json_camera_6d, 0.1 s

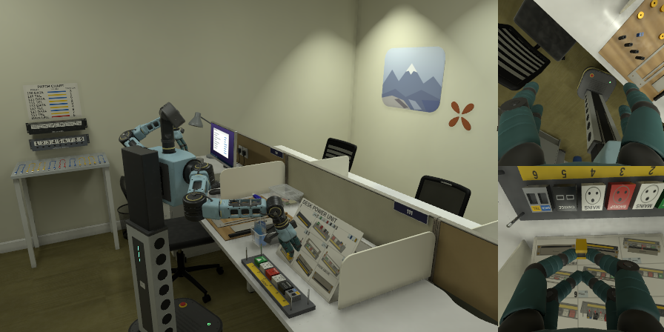R 178 339 1494, 37 83 41, -41 -26 88, 8, tips 19 -11 130, 19 13 130, -19 6 130, -19 -3 130. L -436 -85 2234, 2 96 29, 91 10 -40, 112, tips 19 66 131, 19 -66 131, -19 -66 131, -19 66 131. Base. Camera 1672, -2 -96 -28
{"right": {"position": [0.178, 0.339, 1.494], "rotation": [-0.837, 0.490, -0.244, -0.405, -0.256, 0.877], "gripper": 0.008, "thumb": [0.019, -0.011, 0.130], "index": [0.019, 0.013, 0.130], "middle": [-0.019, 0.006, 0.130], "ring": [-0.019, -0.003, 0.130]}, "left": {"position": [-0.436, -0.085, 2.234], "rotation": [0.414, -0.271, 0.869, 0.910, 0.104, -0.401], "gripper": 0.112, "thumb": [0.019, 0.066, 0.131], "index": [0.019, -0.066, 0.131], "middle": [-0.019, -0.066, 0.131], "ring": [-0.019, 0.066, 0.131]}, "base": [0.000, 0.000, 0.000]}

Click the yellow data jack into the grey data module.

{"right": {"position": [0.183, 0.397, 1.433], "rotation": [-0.835, 0.487, -0.255, -0.413, -0.250, 0.876], "gripper": 0.000, "thumb": [0.019, 0.012, 0.117], "index": [0.019, -0.026, 0.100], "middle": [-0.019, -0.030, 0.101], "ring": [-0.019, 0.033, 0.099]}, "left": {"position": [-0.436, -0.085, 2.233], "rotation": [0.414, -0.269, 0.870, 0.910, 0.104, -0.401], "gripper": 0.112, "thumb": [0.019, 0.066, 0.131], "index": [0.019, -0.066, 0.131], "middle": [-0.019, -0.066, 0.131], "ring": [-0.019, 0.066, 0.131]}, "base": [0.000, 0.000, 0.000]}
